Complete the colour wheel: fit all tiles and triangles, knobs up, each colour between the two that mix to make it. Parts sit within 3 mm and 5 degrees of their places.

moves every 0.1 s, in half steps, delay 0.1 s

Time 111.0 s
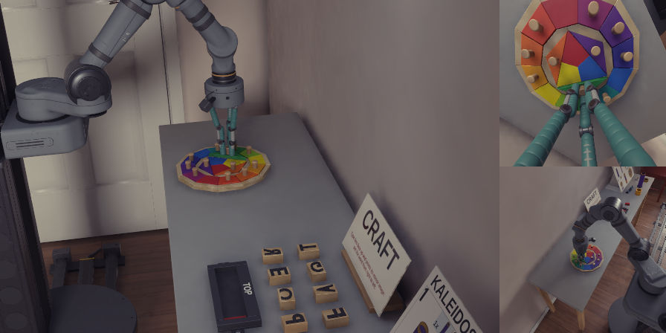C526 R471705694500600501401500485014e432588683

R500512500
R500508500
hold
hold
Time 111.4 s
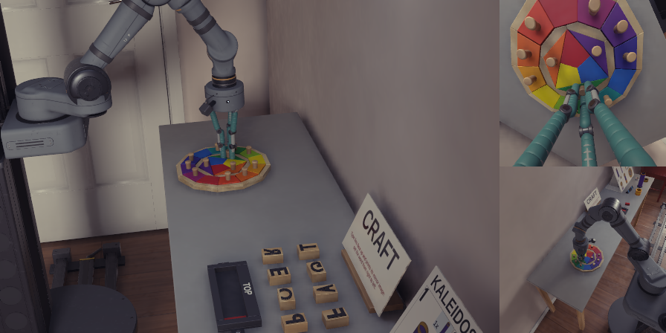C526 R471707694500600501401500485014e433589683

R500502500500500500511
hold
hold
R501502498
hold
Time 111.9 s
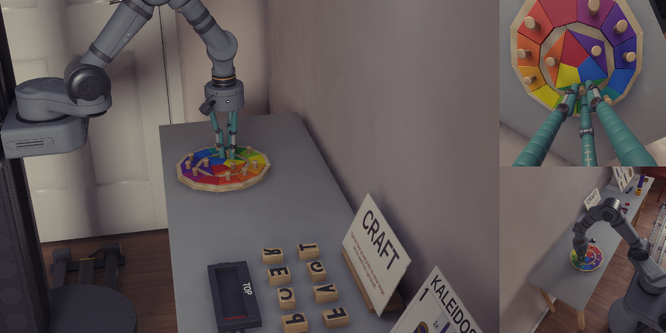C526 R471707695501600500401501485023e433589683

hold
hold
hold
R501482498500500500505
R498462499500500500520
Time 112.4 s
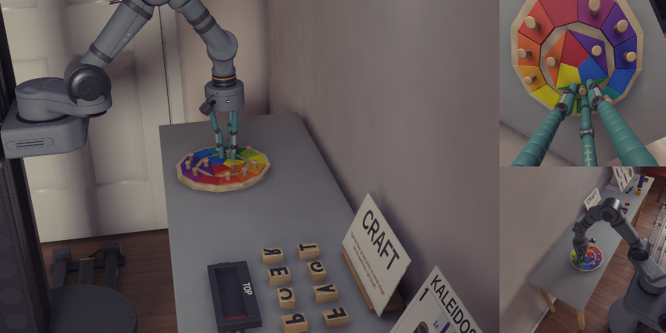C526 R471706694500600500401500485025e432588683

R491456500
R480456499500500500540
R461438498499500502540
R444414496499500502540
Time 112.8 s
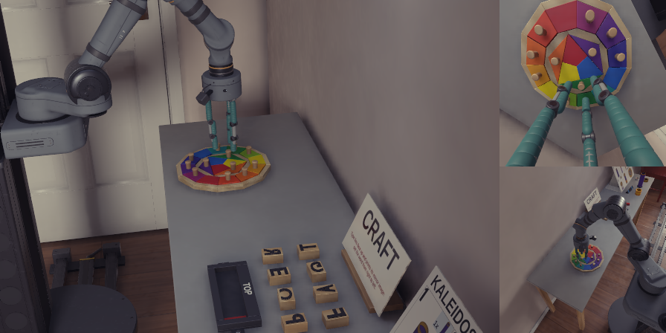C526 R469698694501600501401501485049e427584682

R439406496
R445414497
R461438498
R474464498
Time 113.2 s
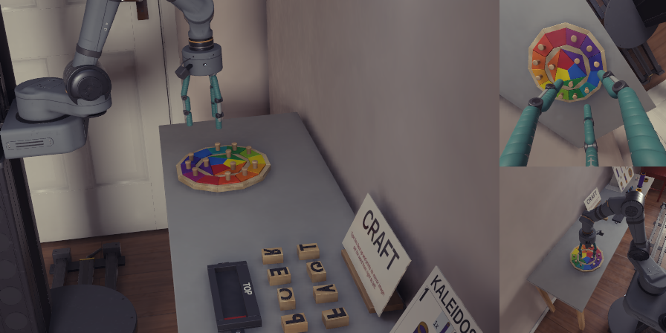C526 R457679694501600501401501485085e408575677

R488484501
R497496501
hold
hold
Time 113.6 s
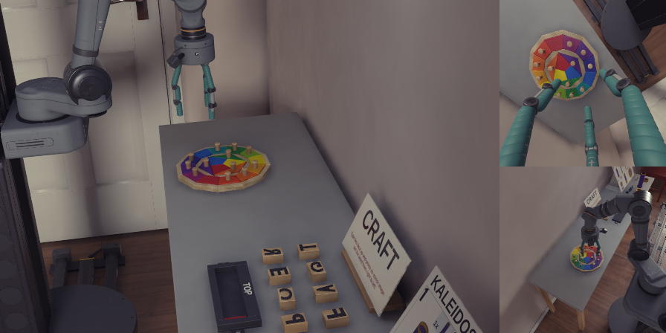C526 R453674693500600500401500485089e404573676

hold
hold
hold
hold
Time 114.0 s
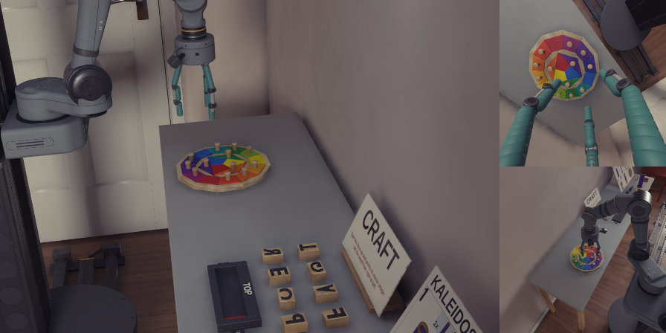C526 R453674693500600500401500485089e404573676

hold
hold
hold
hold
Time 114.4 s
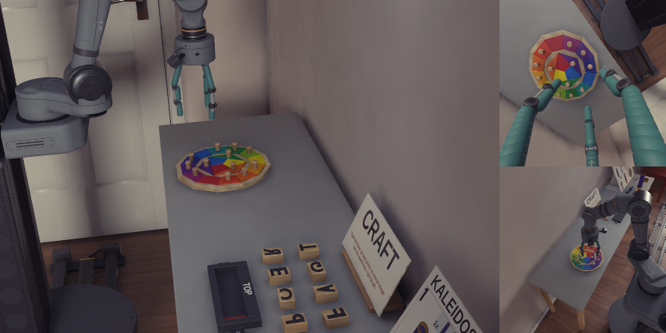C526 R453674693500600500401500485089e404573676

done
